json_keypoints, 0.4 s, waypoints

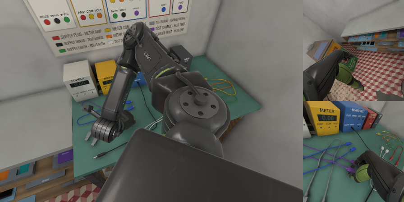R 314 -326 15, 31 -6 -95, -21 -98 -1, 5, tips 15 31 125, 16 59 126, 6 43 74, -10 40 66, -21 39 59. L 331 328 258, 0 0 -100, -100 0 0, 96, tips 15 12 123, 21 -106 124, 4 -106 125, -13 -107 122, -28 -104 102. Base. Head -67 50. Camera 50 -69 576, 26 -60 -76, -92 -39 0
{"right": {"points": [276.6, -319.4, 128.8, 316.5, -314.2, 15.1, 311.4, -338.5, 14.9], "thumb": [15.3, 31.4, 124.6], "index": [15.9, 59.1, 125.7], "middle": [6.2, 43.4, 73.9], "ring": [-9.5, 39.9, 65.6], "little": [-21.3, 39.0, 59.3]}, "left": {"points": [330.9, 328.2, 378.4, 272.8, 327.7, 258.5, 388.8, 327.7, 258.3], "thumb": [15.0, 12.0, 123.1], "index": [21.1, -105.7, 124.2], "middle": [4.0, -106.2, 125.3], "ring": [-12.5, -106.9, 121.5], "little": [-28.1, -104.4, 102.2]}, "base": [0.0, 0.0, 0.000], "head": [-1.166, 0.864]}

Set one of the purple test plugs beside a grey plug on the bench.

{"right": {"points": [278.3, -320.4, 139.9, 317.1, -318.5, 25.9, 312.9, -338.0, 25.9], "thumb": [16.3, 44.4, 120.6], "index": [17.0, 48.9, 122.2], "middle": [6.2, 43.6, 68.8], "ring": [-9.5, 39.9, 60.5], "little": [-20.2, 40.0, 55.3]}, "left": {"points": [332.9, 327.0, 378.2, 274.6, 326.7, 258.4, 390.6, 326.6, 258.1]}, "base": [-0.1, -0.2, 0.000]}
